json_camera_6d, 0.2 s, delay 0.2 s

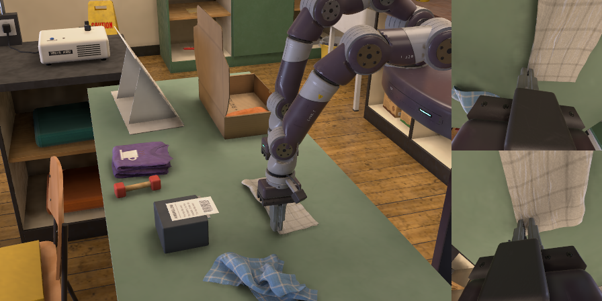R 152 75 1574, 1 88 47, -97 13 -22, 10. L 126 183 1356, -2 89 46, 97 -9 23, 2. Base. Camera 815, -1 -89 -47
{"right": {"position": [0.152, 0.075, 1.574], "rotation": [0.254, 0.451, -0.856, -0.967, 0.128, -0.219], "gripper": 0.010}, "left": {"position": [0.126, 0.183, 1.356], "rotation": [-0.248, -0.448, 0.859, 0.968, -0.095, 0.230], "gripper": 0.002}, "base": [0.000, 0.000, 0.000]}

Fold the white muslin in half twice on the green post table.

{"right": {"position": [0.153, 0.076, 1.575], "rotation": [0.255, 0.452, -0.855, -0.967, 0.129, -0.220], "gripper": 0.013}, "left": {"position": [0.125, 0.183, 1.356], "rotation": [-0.249, -0.447, 0.859, 0.968, -0.094, 0.231], "gripper": 0.001}, "base": [0.000, 0.000, 0.000]}
